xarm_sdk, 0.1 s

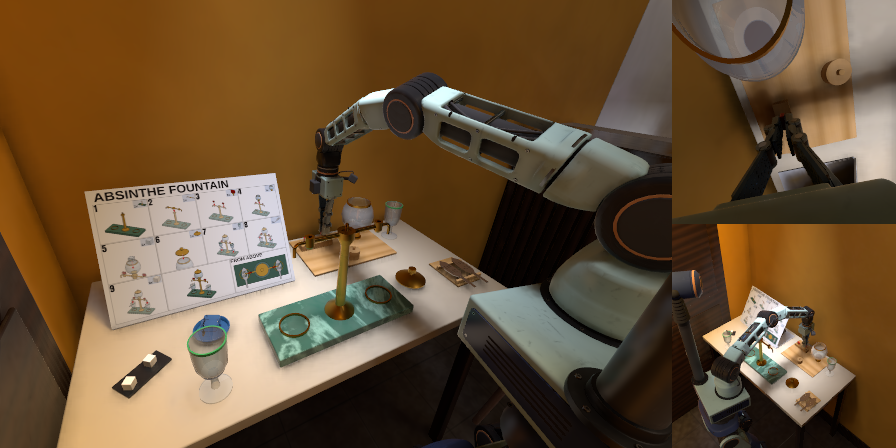R 671 219 71, 0 0 -100, -98 -21 0, 7. Base. Camera -164 459 535, 84 -28 -46, -29 -96 6
arm.set_servo_cartesian([670.7, 218.6, 70.8, -179.8, 0.2, -77.8])
arm.set_gripper_position(42)
base.move(0.0, 0.0, 0.0)

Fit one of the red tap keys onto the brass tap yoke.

arm.set_servo_cartesian([658.4, 217.3, 99.8, -179.8, 0.2, -77.8])
arm.set_gripper_position(0)
